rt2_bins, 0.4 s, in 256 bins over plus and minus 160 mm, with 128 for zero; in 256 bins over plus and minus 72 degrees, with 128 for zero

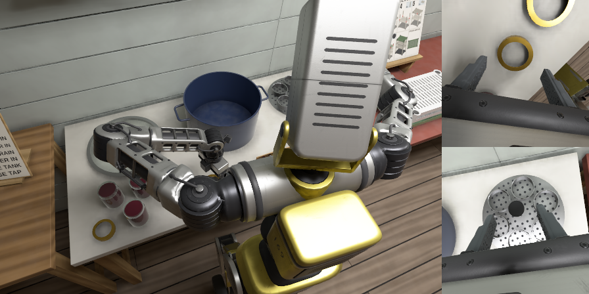R 644 -418 219, 57 9 -82, 16 -99 0, 66. L 301 131 83, 0 0 -100, -91 -40 0, 88. Base. Camera -171 253 931, 56 -18 -81, -28 -96 2

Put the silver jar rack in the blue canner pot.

0 145 131 85 128 127 127 103 128 128 128 128 128 128 51 128 128 128
